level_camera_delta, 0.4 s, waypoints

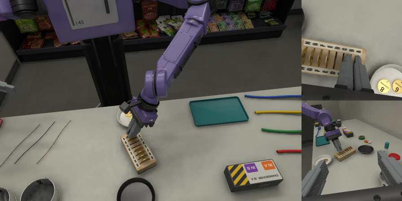R -455 444 409, 95 18 -24, -22 -12 -97, 94. L -93 623 409, -44 87 -23, -47 0 88, 6. Camera 692, -3 75 66, 100 5 0

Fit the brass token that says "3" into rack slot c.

R500500500 L500520498500500500502
